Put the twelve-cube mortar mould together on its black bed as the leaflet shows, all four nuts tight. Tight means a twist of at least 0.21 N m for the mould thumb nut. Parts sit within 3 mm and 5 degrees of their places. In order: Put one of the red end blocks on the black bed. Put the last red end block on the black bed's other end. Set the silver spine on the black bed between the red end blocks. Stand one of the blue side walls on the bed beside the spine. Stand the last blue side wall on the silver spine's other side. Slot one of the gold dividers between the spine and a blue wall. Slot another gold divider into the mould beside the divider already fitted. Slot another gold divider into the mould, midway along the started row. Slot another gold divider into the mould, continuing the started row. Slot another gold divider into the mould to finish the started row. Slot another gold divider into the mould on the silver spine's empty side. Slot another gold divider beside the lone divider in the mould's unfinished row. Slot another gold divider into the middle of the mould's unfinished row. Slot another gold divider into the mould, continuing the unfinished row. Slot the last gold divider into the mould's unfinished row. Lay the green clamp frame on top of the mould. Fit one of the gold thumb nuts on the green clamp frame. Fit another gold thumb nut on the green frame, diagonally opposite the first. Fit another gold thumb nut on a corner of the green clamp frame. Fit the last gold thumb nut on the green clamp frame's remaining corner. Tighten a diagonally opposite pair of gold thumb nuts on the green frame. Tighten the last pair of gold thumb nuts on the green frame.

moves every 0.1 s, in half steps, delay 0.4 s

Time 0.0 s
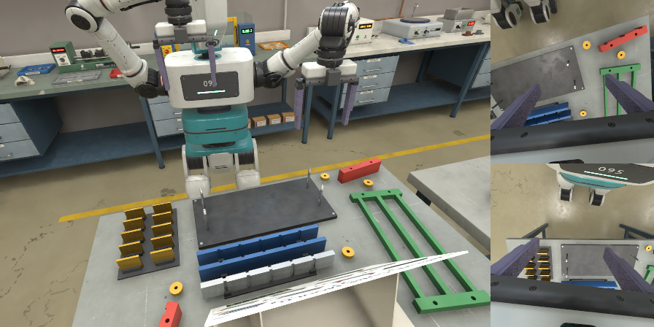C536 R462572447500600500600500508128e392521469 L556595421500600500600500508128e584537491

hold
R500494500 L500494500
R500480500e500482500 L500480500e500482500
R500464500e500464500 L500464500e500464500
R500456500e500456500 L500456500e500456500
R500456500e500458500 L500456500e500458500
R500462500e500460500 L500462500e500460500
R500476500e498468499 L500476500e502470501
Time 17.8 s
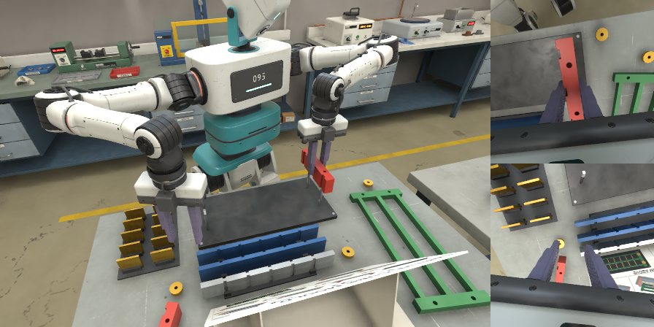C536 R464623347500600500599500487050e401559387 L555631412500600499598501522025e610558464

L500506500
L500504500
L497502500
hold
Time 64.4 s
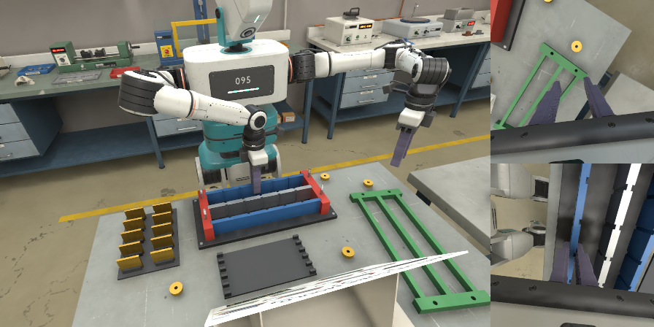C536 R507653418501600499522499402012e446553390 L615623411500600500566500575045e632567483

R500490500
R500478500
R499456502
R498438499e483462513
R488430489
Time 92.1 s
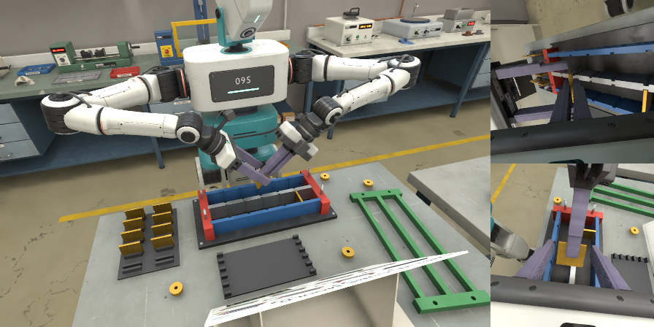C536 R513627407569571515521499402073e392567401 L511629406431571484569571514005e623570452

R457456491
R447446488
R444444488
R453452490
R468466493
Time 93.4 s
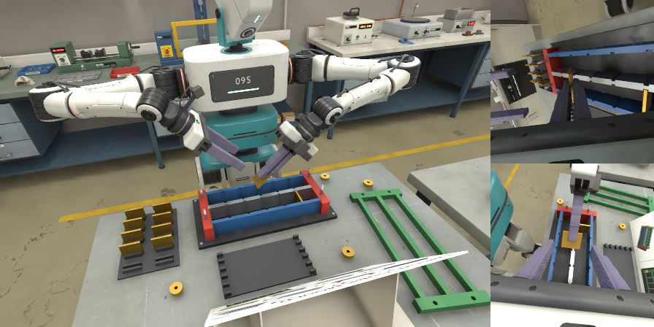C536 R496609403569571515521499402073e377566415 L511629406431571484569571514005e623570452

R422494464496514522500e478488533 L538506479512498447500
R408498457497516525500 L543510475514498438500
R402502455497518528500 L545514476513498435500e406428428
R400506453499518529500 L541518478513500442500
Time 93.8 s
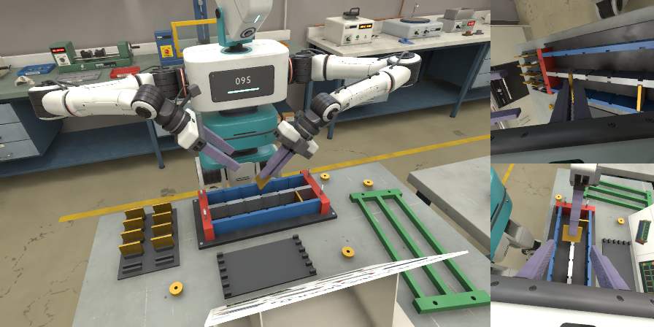C536 R491608401566574512518500402060e376565416 L513630404440579487577562516005e621567449

R400506453500518530500 L535522483509500454500
R402504455500518530500 L522522491505500474500
R401504456500518530500 L510516497501500488500
R399512458502518531500
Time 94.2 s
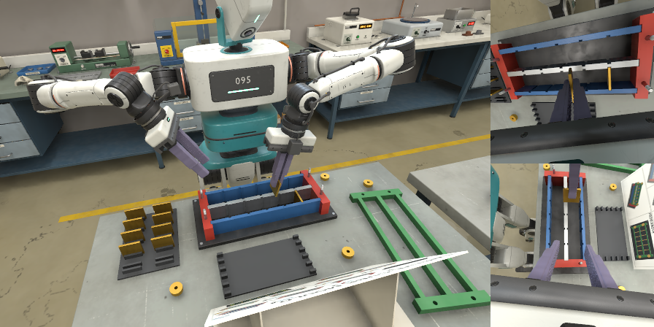C536 R471608391552585502506500400050e371564424 L523632399482598496596519521005e605552434

R399520455503518530500e500492503
R402534457504516528500
R405544460504516528500
R409550462505516526500
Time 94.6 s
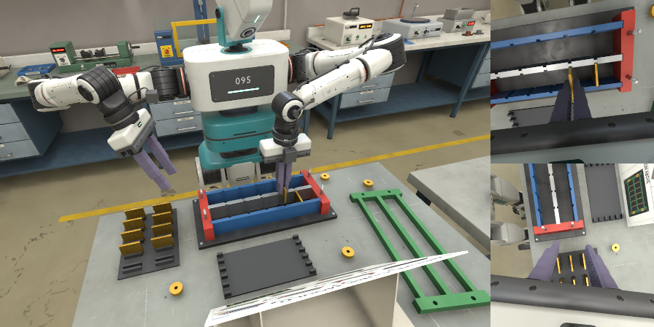C536 R448609381533594497492500400050e369565427 L527637398500600499598500522005e593549427

R416548465504514525500
R438536476503510520500
R462522484503506512500 L500500500
R482512491500504507500
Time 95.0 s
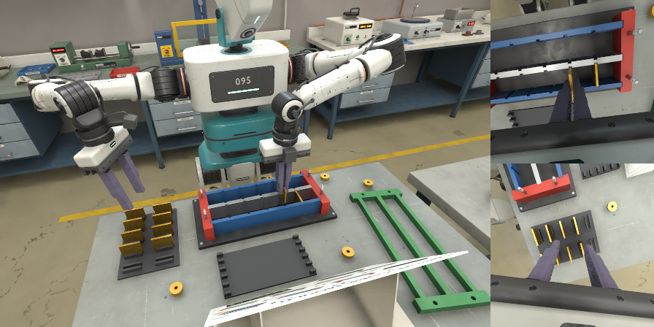C536 R427617372513599498479501402050e369565428 L527636398499600499598501522005e593549427

hold
hold
hold
L500504500501498498500
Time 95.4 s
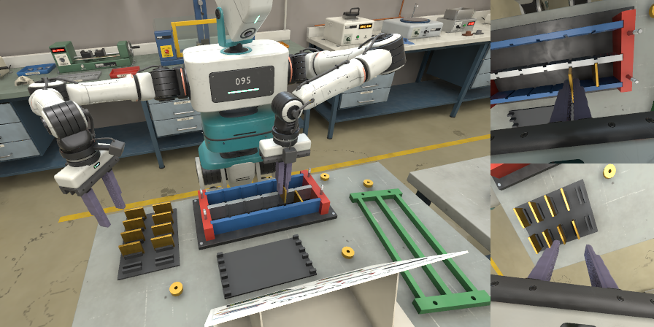C536 R415623367501600501472501404050e369566426 L526637398499600499598501522005e593549427

L500510500
L500514500
L500518500
L500528500
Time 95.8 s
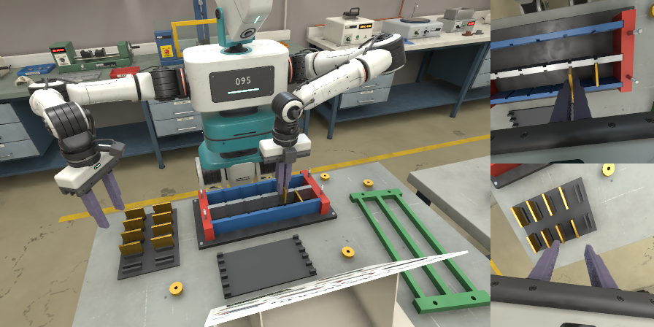C536 R415624367500600500472500404050e369566426 L526637398499600499598501522005e593549427

L500536500
L500538500e496514492
L501538498e492512491
R499500502 L500530500
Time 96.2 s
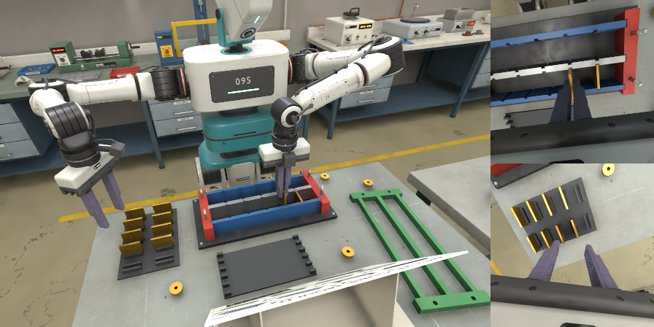C536 R415623367500600499472499404050e369566426 L526641398500600500597500523005e593551426

L500520500
L500510500
hold
hold
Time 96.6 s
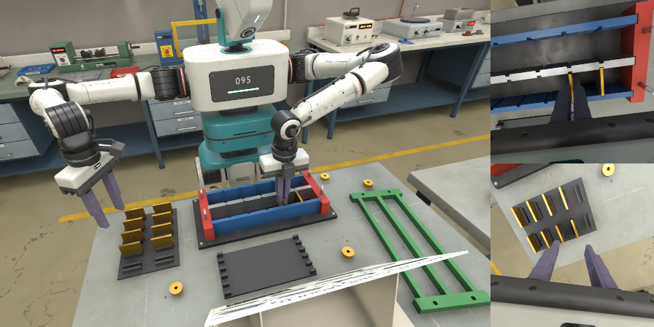C536 R415623367500600499472499404050e369566426 L527649397500600500597500523005e591554424

R510500493502494501473 L500500500500500500518
R524502485502488501500
R544514478500478500500
R560530470500470500500
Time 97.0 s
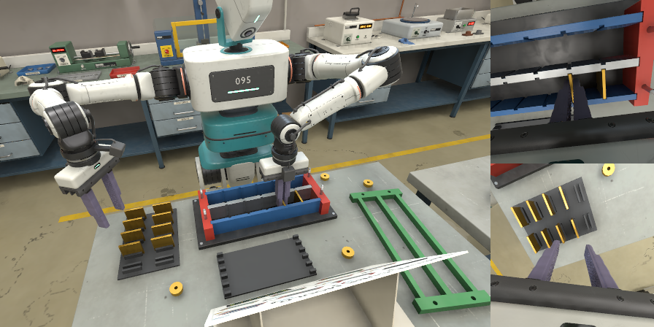C536 R415623367500600499472499404050e369566426 L527651397500600500597500523005e591556423

R567550463500466500500
R571564461498464499500 L500498500
R570564462498464499500 L500488500
R565556466498466499500e547504453 L500476500
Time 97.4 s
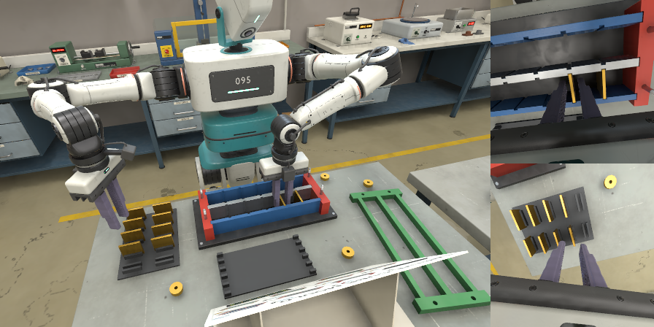C536 R422626363500600500484500401023e373565421 L527651397500600500597500523023e591556423

R549540474498476499500 L500456500
R530522483498484499500 L503438502
R514510491 L519424504500494500500
L540420507501486498500
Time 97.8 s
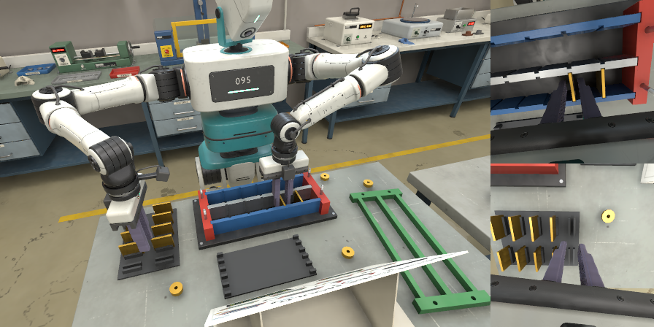C536 R438639355499600501512501401023e383566409 L527649397500600500597500523023e591556423

L563426509501480498500e549462551
L582436511502474501500e560470564
L596452514502470501500
L602468516501468498500
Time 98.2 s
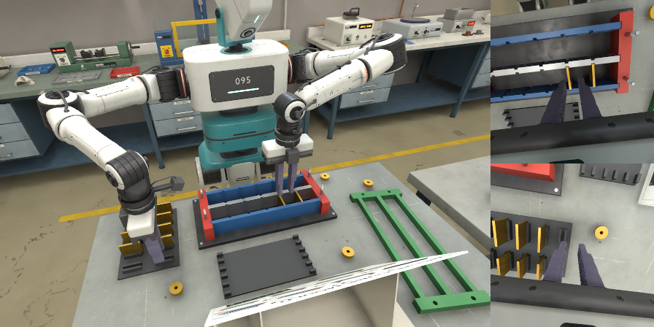C536 R443644352500600500522500402023e390566403 L530635398500600499597500526023e595550427

L604484515501468498500
L604496515501466498500
L607500517501466498500e548518573
L607500517501466498500e542520574
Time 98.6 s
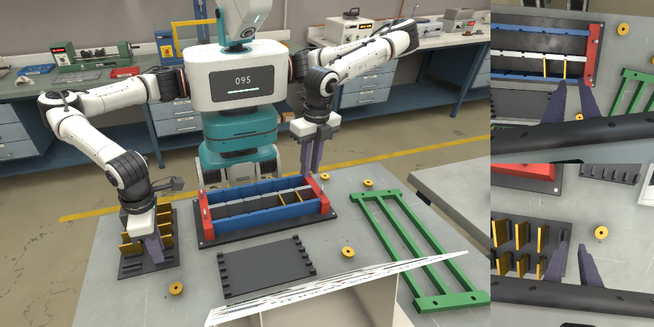C536 R443644352500600500522500402023e389566403 L549622401499600500589501545023e608544441

L606500514500466497500e536526569
L606500514500468497500e530528564
L606500514501468498500e525528561
L606502514501466498500e520528554
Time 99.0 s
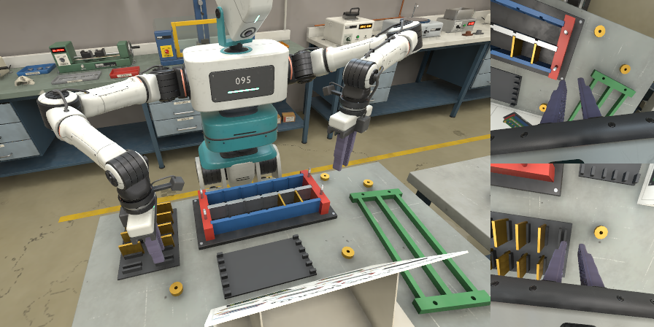C536 R443643352500600500522500402023e389566403 L572621404499600500574501567023e621548458

L602506513501466498500
L594510515501470498500
L570512510500478497500
L544510505500486497500
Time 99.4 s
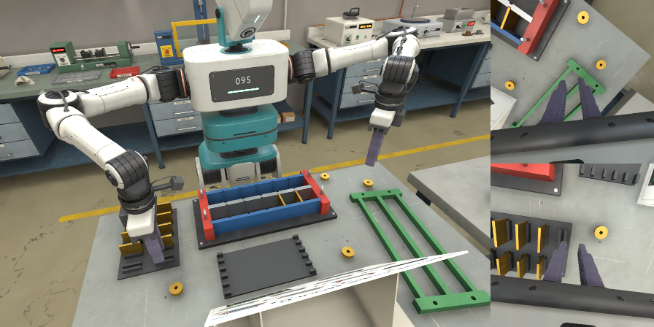C536 R443643352500600500522500402023e389566403 L596621408499600500555501584023e628554474

L522504501
hold
L500500500
hold
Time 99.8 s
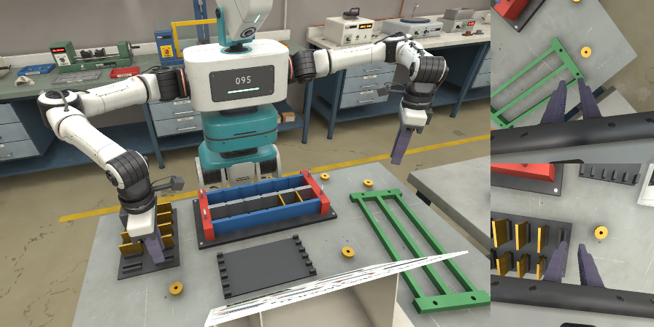C536 R443643352500600500522500402023e389566403 L614623411499600500537500593023e631561483

B499500500
B490500500
B475500500
B463500500
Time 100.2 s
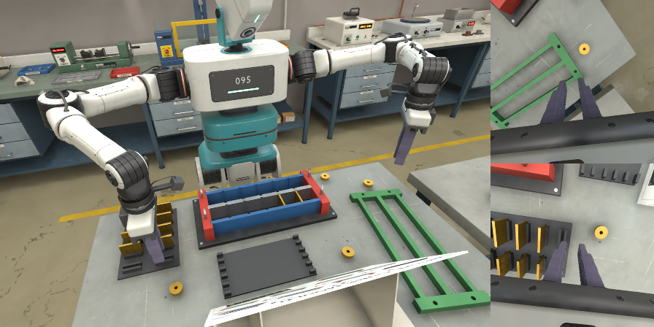C536 R443643352500600500522500402023e389566403 L615623411500600500536500593023e631561484

B460500499
B468500499
B484500500
hold
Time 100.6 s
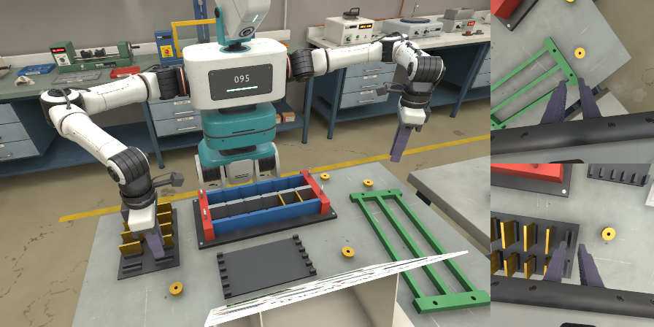C536 R442644358500600500522500402023e388566408 L614623417500600500536500593023e630561489

hold
hold
hold
hold
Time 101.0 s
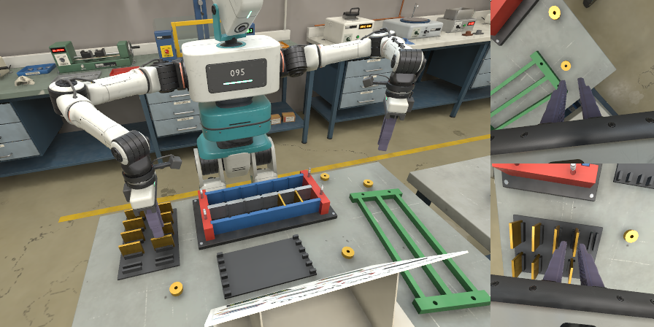C536 R439643371500600500521500402023e385566421 L611623429500600499536500593023e627561502

hold
hold
hold
R501500498
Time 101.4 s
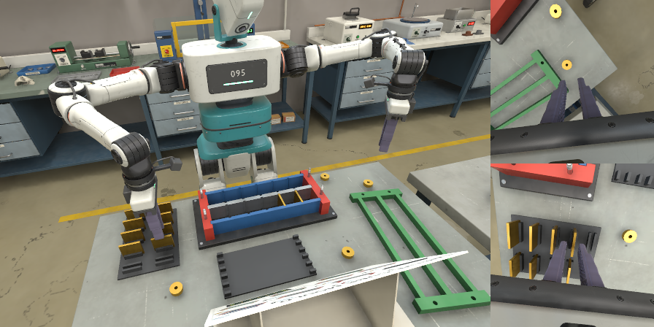C536 R439643369500600500521500402023e385566421 L611623428500600500536500593023e627561501

R502500497
hold
R500500497
hold
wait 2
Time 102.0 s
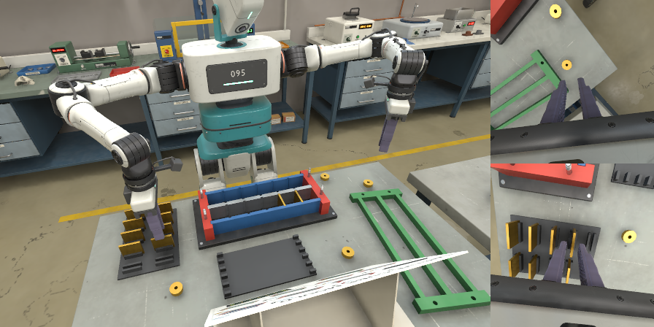C536 R440643369500600500521500402023e386566421 L611623428500600500536500593023e627561501

R502504501
R500510500
R500520500
R500530500
R500534500
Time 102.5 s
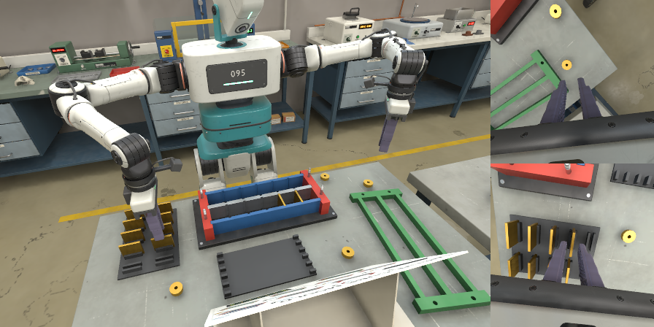C536 R440644369500600500521500402023e386566420 L611623428500600500536500593023e627561501

R500532500
R500524500
R500514500
hold
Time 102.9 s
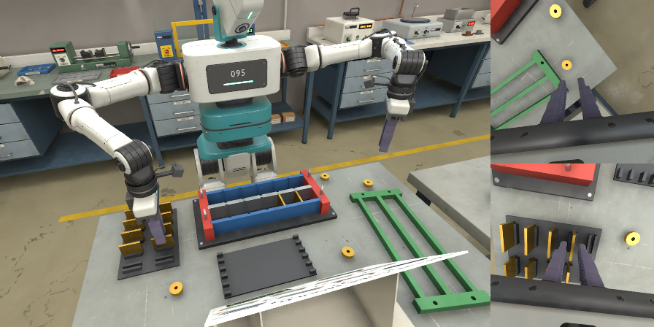C536 R440649369500600500521500402023e386568420 L611623428500600500536500593023e627561501

R500502500
hold
hold
R500500500500500500477
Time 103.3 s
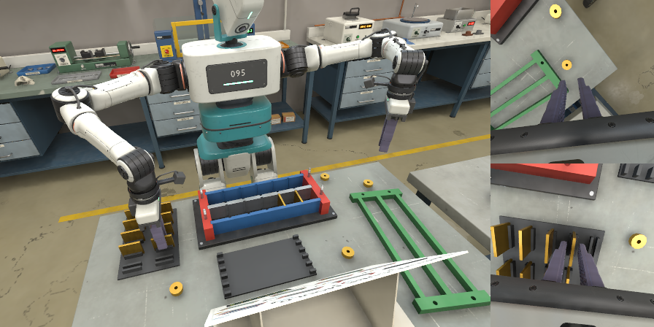C536 R440653369500600500521500402023e387570419 L611623428500600500536500593023e627561501

hold
hold
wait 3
R500498500
R500490500
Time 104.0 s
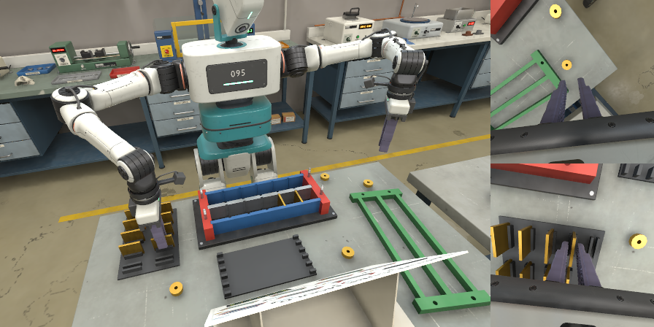C536 R440653369500600500521500402006e387570420 L611623428500600500536500593023e627561501

R502478501
R503460500500498500500
R506442502500496500500
R521430508500488500500
R539424514500476500500
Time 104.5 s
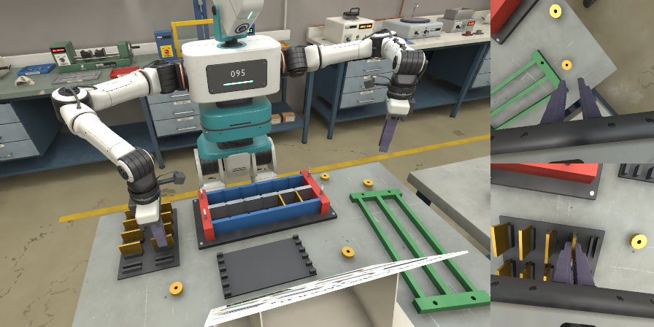C536 R440653369500600500521500402005e386570420 L611623428500600500536500593023e627561501

R557430520500464500500e529466484
R573438526500454500500e537468480
R583450529502448501500e545474476
R589464531502446501500e552480474
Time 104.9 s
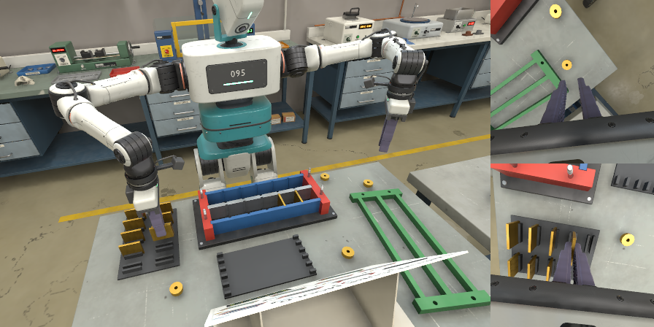C536 R442641370500600500526500403005e386566420 L611623428500600500536500593023e627561501

R591480532501444498500e557486473
R592492533501444498500e558490476
R593496532500444500500
R593500532500442500500
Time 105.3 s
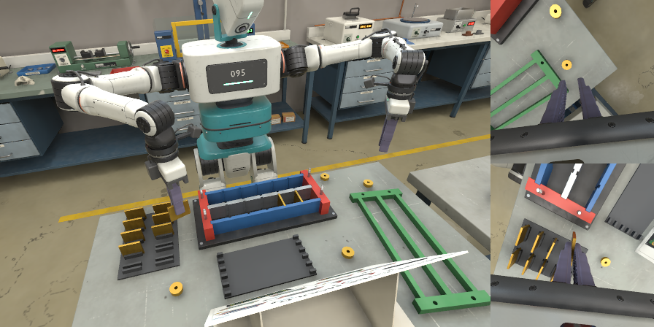C536 R457627375500600500557500418005e394559416 L611623428500600500536500593023e627561501

R592504533500442497500
R592508533500442497500
R591520532500444500500
R587530530500446500500
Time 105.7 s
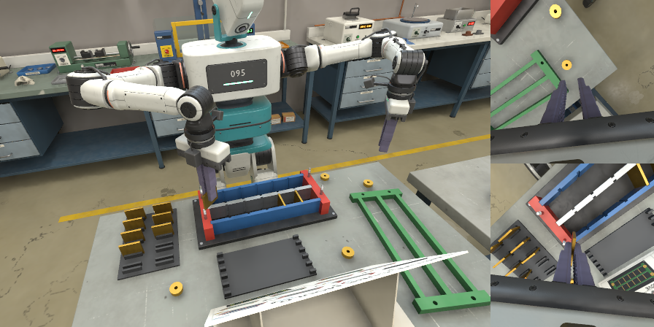C536 R478624383499600500586501449005e408557410 L611623428500600500536500593023e627561501

R577540527500454497500
R562542521500462497500
R536532512498476499500
R518518506500490500500
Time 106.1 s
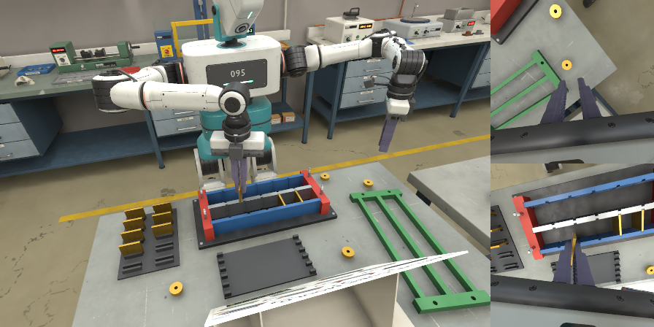C536 R498627390499600500600501492005e425558406 L611623428500600500536500593023e627561501

R506508502
hold
hold
hold
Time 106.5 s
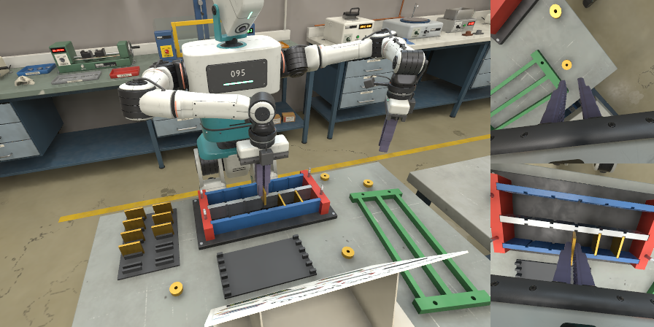C536 R512635395500600500598500521005e438563405 L611623428500600500536500593023e627561501

R500504500498500499500
R500512500
R498516499
R500518500
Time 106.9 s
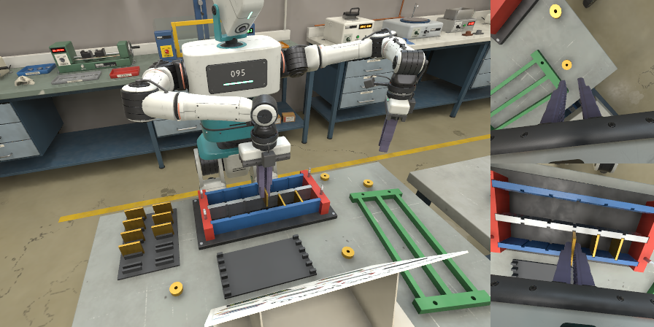C536 R513636395500600500597500522005e438564405 L611623428500600500536500593023e627561501

R500526500
R500534500e503508500
R500540500
R500538500
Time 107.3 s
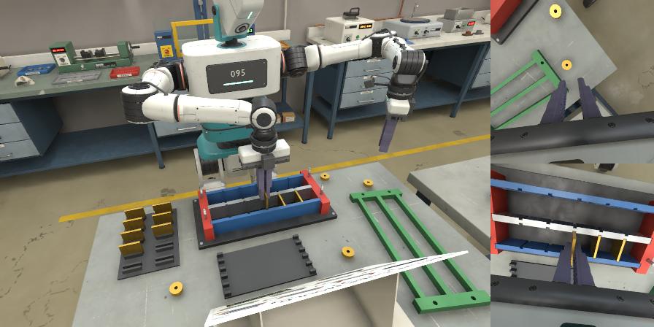C536 R513639395500600499597500522005e438565405 L611623428500600500536500593023e627561501

R500530500
R500520500
R500510500
hold
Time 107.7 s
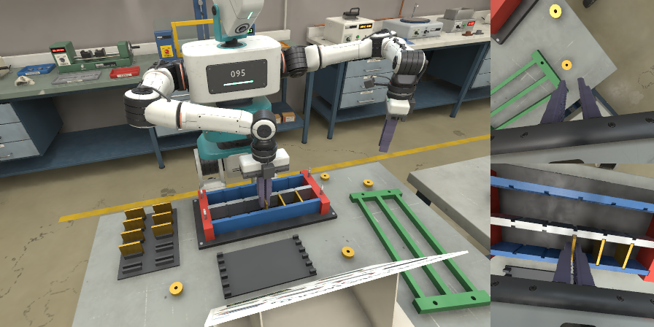C536 R513647395500600499597500522005e439568404 L611623428500600500536500593023e627561501

hold
R500500500500500500518
hold
hold
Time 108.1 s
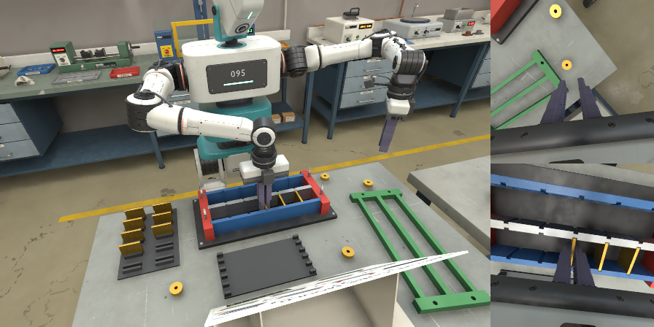C536 R513651395500600499597500522005e439570404 L611623428500600500536500593023e627561501

hold
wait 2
R500498500
R500490500
R500478500
